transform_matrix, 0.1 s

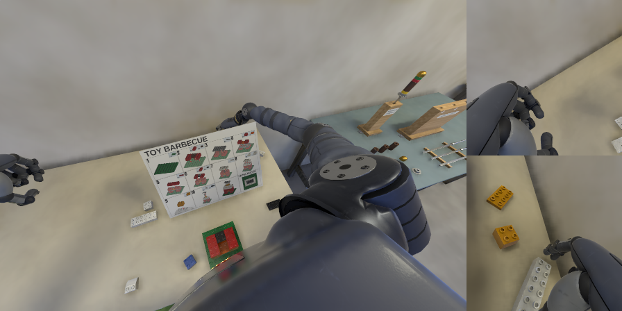R 607 -378 36, 0 0 -100, 85 52 0, 96, tips 15 -12 123, 24 106 124, 7 106 125, -10 41 65, -21 39 60. L 500 220 332, -1 0 -100, -97 23 1, 12, tips 18 -28 106, 17 -66 108, 6 -44 74, -10 -40 66, -22 -39 59. Base. Head -37 53. Camera 109 -44 663, 48 -36 -80, -60 -80 0
right matrix: -0.520 0.854 0.002 0.607 0.854 0.520 0.004 -0.378 0.002 0.004 -1.000 0.036; gripper: 0.096; thumb: 0.015 -0.012 0.123; index: 0.024 0.106 0.124; middle: 0.007 0.106 0.125; ring: -0.010 0.041 0.065; little: -0.021 0.039 0.060
left matrix: -0.225 -0.974 -0.008 0.500 -0.974 0.225 -0.001 0.220 0.003 0.007 -1.000 0.332; gripper: 0.012; thumb: 0.018 -0.028 0.106; index: 0.017 -0.066 0.108; middle: 0.006 -0.044 0.074; ring: -0.010 -0.040 0.066; little: -0.022 -0.039 0.059
base: 0.000 0.000 0.000
head: -0.640 0.926

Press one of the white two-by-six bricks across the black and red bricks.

right matrix: -0.519 0.854 0.002 0.607 0.854 0.519 0.004 -0.378 0.003 0.004 -1.000 0.028; index: 0.024 0.105 0.124; little: -0.021 0.039 0.059
left matrix: -0.225 -0.974 -0.007 0.501 -0.974 0.225 -0.001 0.220 0.003 0.007 -1.000 0.332; thumb: 0.018 -0.029 0.105; little: -0.021 -0.039 0.059
head: -0.638 0.925
